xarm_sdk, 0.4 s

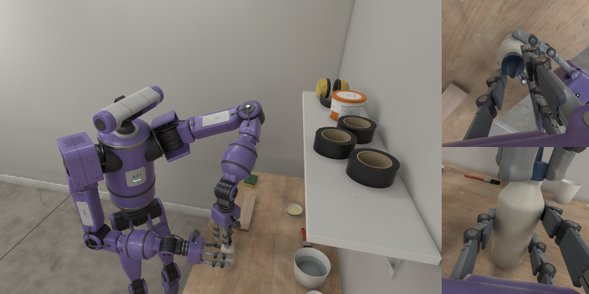R 426 238 68, 56 82 -14, 83 -56 0, 53. L 414 238 155, 0 0 -100, 18 -98 0, 29. Camera 1105 -213 1064, -74 45 -50, 52 85 0
right.set_servo_cartesian([425.9, 237.8, 67.6, 179.8, -82.1, 56.1])
right.set_gripper_position(354)
left.set_servo_cartesian([414.2, 237.8, 154.6, -179.8, 0.0, 10.4])
left.set_gripper_position(195)

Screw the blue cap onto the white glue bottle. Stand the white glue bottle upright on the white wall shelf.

right.set_servo_cartesian([426.0, 237.8, 67.6, 180.9, -82.2, 55.1])
right.set_gripper_position(297)
left.set_servo_cartesian([415.2, 245.2, 153.5, -179.9, 0.0, -21.1])
left.set_gripper_position(135)
